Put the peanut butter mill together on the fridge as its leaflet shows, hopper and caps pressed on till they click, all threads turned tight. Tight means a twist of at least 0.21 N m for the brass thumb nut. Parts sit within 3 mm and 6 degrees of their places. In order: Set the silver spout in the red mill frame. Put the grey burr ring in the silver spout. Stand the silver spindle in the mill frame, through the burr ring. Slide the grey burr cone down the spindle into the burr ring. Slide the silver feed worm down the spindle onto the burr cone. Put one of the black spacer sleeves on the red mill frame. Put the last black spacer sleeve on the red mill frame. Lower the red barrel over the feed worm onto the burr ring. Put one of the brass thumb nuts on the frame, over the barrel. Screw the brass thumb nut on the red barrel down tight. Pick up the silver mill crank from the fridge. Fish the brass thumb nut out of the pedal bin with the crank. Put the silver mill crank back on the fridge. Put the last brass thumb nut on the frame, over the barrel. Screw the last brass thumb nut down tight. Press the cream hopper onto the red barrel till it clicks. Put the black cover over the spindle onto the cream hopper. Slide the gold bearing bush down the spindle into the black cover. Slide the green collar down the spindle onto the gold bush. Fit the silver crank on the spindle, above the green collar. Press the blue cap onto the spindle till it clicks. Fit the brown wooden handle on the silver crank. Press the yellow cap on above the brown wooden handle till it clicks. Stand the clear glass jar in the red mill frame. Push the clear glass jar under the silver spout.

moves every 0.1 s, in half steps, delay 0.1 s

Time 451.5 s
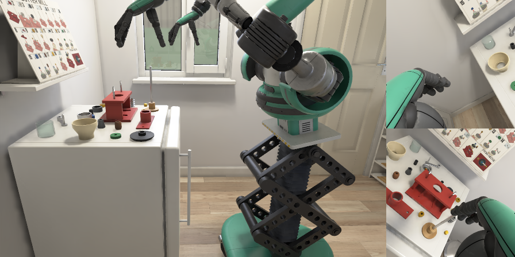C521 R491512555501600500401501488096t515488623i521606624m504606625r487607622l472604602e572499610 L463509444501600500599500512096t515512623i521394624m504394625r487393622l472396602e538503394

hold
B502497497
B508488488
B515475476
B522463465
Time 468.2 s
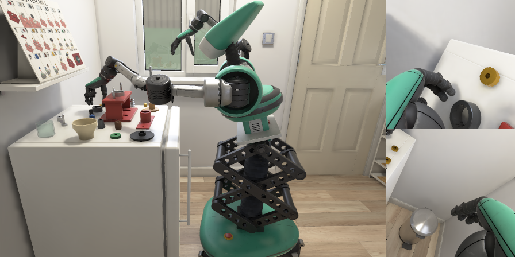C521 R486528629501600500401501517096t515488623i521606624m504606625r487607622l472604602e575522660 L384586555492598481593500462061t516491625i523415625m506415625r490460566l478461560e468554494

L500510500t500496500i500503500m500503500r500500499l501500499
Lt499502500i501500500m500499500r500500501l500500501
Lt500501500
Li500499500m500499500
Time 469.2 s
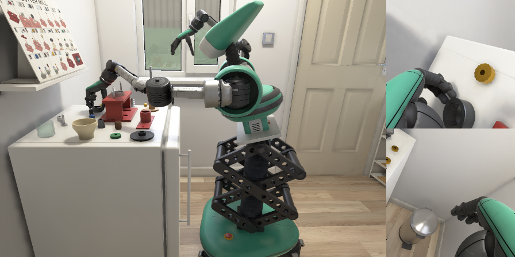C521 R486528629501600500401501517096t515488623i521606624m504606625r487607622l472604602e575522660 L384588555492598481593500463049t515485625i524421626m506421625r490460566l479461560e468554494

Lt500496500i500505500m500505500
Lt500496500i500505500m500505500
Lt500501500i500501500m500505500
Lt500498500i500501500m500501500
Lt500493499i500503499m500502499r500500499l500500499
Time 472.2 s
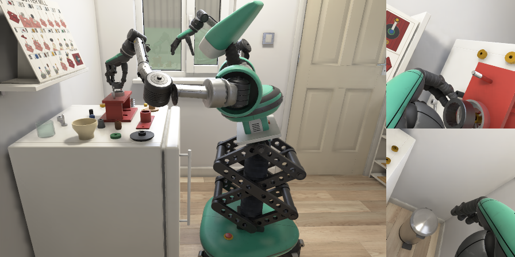C521 R486528629501600500401501517096t515488623i521606624m504606625r487607622l472604602e575522660 L415555539490598481589500454041t515482624i524426625m506427625r490458556l478458551e470546467

L508518501503500500500
L504520499
L499510498501500502500
L495506497
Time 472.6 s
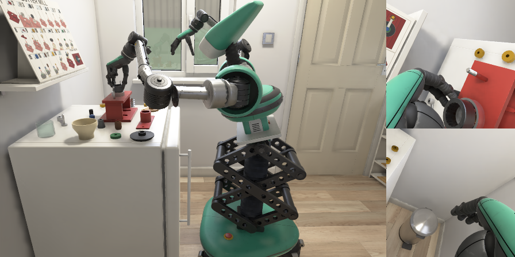C521 R486528629501600500401501517096t515488623i521606624m504606625r487607622l472604602e575522660 L416559539490598482589500454041t515482624i524426625m506427625r490458556l478458551e471549466

L496506498
L498508497
L499508498
L502508499
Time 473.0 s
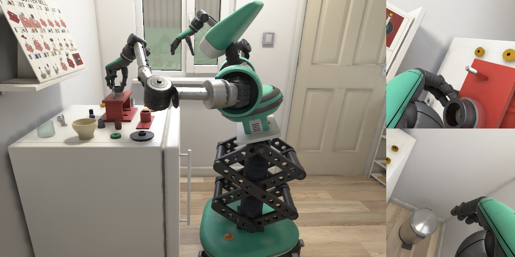C521 R486528629501600500401501517096t515488623i521606624m504606625r487607622l472604602e575522660 L415560539490598482589501454041t515482624i524426625m506427625r490458556l478458551e471550465

L503508500
hold
hold
hold
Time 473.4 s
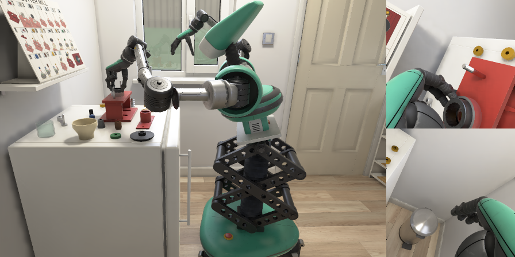C521 R486528629501600500401501517096t515488623i521606624m504606625r487607622l472604602e575522660 L415562539490598482589501454041t515482624i524426625m506427625r490458556l478458551e471550465

L500500500t500494499i500503499m500503499
L500500500500502500500t500501500i500501500m500501500
Li500499500m500499500
L503500500500500500500t500501500i500498500m500498500
Lt500501500i500497500m500497500
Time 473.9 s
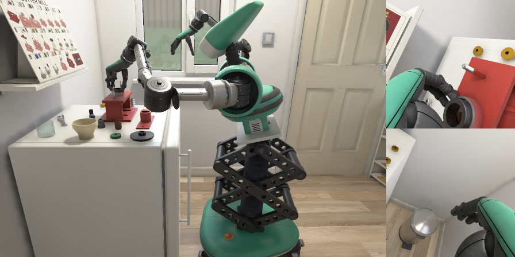C521 R486528629501600500401501517096t515488623i521606624m504606625r487607622l472604602e575522660 L415562539489598482588501453043t515484624i524425625m506426625r490458556l478458551e471550465

Lt500502500i500497500m500497500
L500498500t500507500i500492500m500492500r500500503l501502502
L500496500t500505500i500491500r500501504l500501503
L500480500i500494500r501503505l501502506e500484503
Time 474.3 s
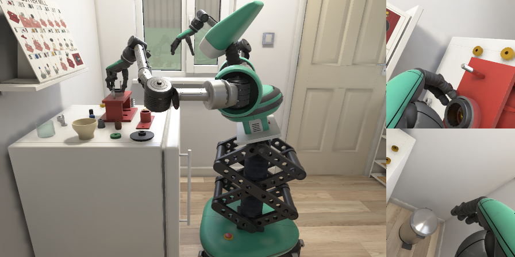C521 R486528629501600500401501517096t515488623i521606624m504606625r487607622l472604602e575522660 L415562539490598482588501453053t515488624i524419625m506420626r490458557l478459552e471550465

L500462503i500499500r500501506l500500504e499474508
L497446515l500501502
L495442529r500499503l500500502
L492432535r500500502
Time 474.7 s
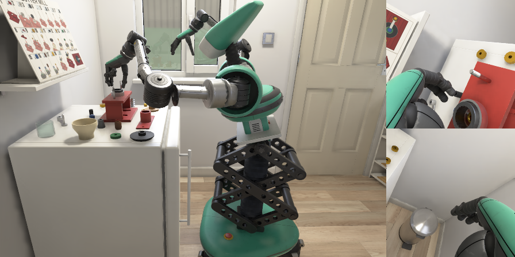C521 R486528629501600500401501517096t515488623i521606624m504606625r487607622l472604602e575522660 L415554541490598482588501453058t515490624i524416625m506417625r490460564l478460557e470544469

L491426527r500500502
L496436501l501500501
L500456474
L506488452l500500501
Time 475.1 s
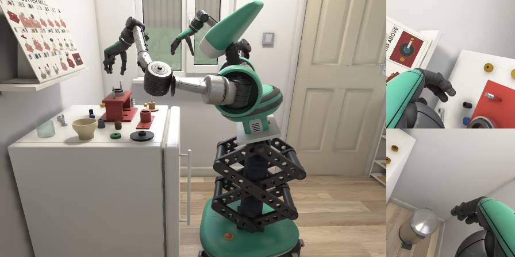C521 R486528629501600500401501517096t515488623i521606624m504606625r487607622l472604602e575522660 L413541544490598482588500453058t515490624i524416625m506417625r490460566l479460558e470538475

L509516447l500501501
L510548461
L508564484e504534463
L504566512e502528483
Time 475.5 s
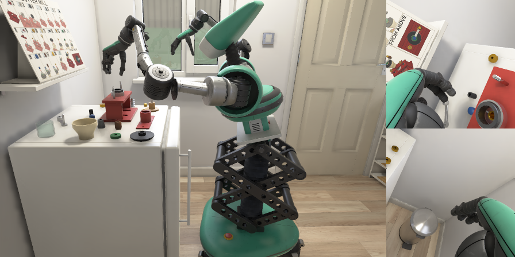C521 R486528629501600500401501517096t515488623i521606624m504606625r487607622l472604602e575522660 L415546536489598482588501453058t515490624i524416625m506417625r490460566l478461559e471544466

L501556524
L501532520
L500514510
hold
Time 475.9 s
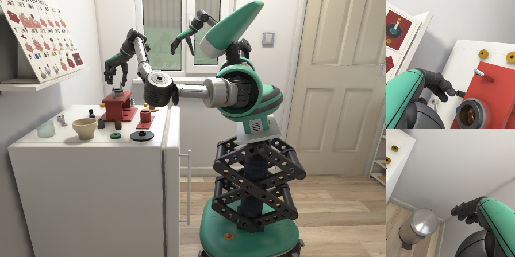C521 R486528629501600500401501517096t515488623i521606624m504606625r487607622l472604602e575522660 L415556539490598482588501453058t515490624i524416625m506417625r490460566l478461559e471546466

hold
L502498499
Li500499500
Lt500505501i498494501m499511496
Lt500513501i495486501m499530480
Lt500519499i494481499m500536462
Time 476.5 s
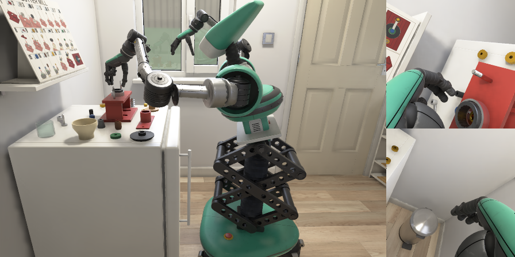C521 R486528629501600500401501517096t515488623i521606624m504606625r487607622l472604602e575522660 L415556539490598482588501453060t515493625i523412626m505423623r490460566l478461559e471546466

Lt500517497i493485497m501527458
hold
Lt500505499
Lm500501494
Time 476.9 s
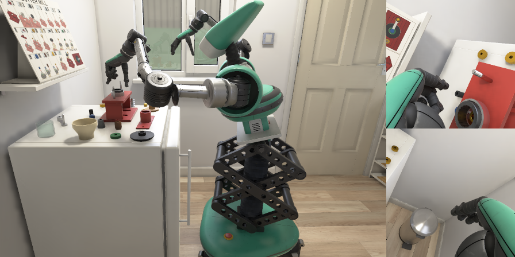C521 R486528629501600500401501517096t515488623i521606624m504606625r487607622l472604602e575522660 L415556539490598482588501453069t515511623i515398625m506456579r490460566l478461559e471546466

Lm500500496
hold
hold
L517498505509494495500t500495501i500501500
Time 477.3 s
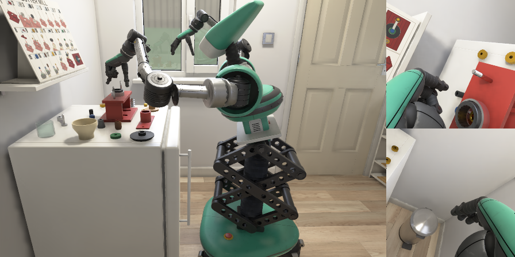C521 R486528629501600500401501517096t515488623i521606624m504606625r487607622l472604602e575522660 L415556539490598482588501453070t515512623i515398625m506456575r490460566l478461559e471546466

L533498510518490491500t500489501i500506500
L548498513526486487500t500484501i500511500
L554498513528484488500t500487500
L558498515531482488500t500488500i500510499
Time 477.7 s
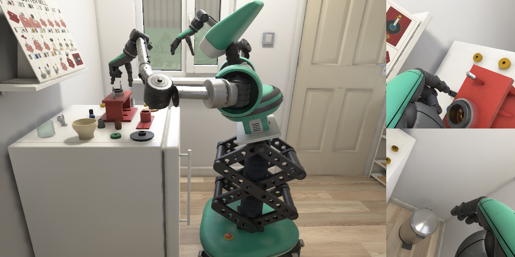C521 R486528629501600500401501517096t515488623i521606624m504606625r487607622l472604602e575522660 L422555541497600495592501460052t515499624i515408626m506456575r490460566l478461559e471549464

L556498516531482488500t500487500i500512500
L556498516531482488500t500486500i500513500
L558500515531482488500t500488500i500513500
L559500517533482490500t500490500i500512500e510522477
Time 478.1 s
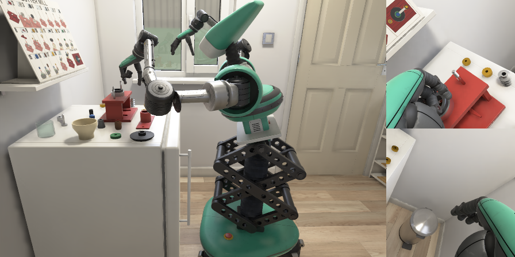C521 R486528629501600500401501517096t515488623i521606624m504606625r487607622l472604602e575522660 L434555545503599516596501472030t515484624i515421625m506456575r490460566l478461559e473555460

L558500515533482490500t500492500i500510500
L552498515529484492500t500493500i500504500
L544502511525488493500t500498500i500503500
L526500507516494498500t500501500
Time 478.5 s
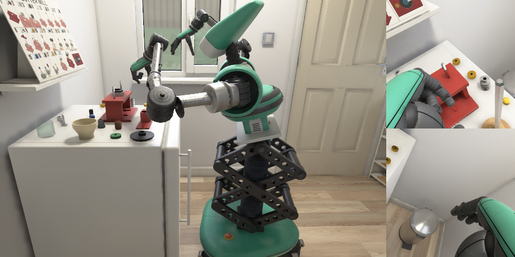C521 R486528629501600500401501517096t515488623i521606624m504606625r487607622l472604602e575522660 L445555549506592538599500484016t515475624i515431625m506457575r490460566l478461559e474559456

Lt500497499i500506499m500500498r500500499l501500499
Lt500498500i500501500m500500499r500501500l501500500
L500500500t500496499i500503499r500500499
Lt500500501i500499500m500500501r500500501l500500501
